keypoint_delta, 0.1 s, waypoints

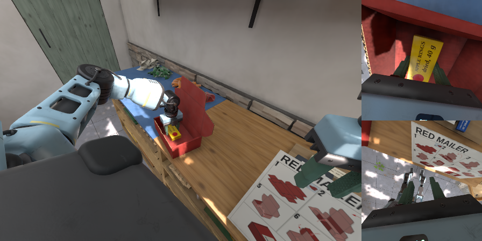R 232 229 100, -1 100 1, 95 1 -31, 40. L -49 554 542, -1 100 0, 88 1 47, 56. Base. Head 43 41. Camera 576, 0 66 75, 100 0 0

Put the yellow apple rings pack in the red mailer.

R500499500501501501501501501 L500504499492500497509500506 B500500500 E499500
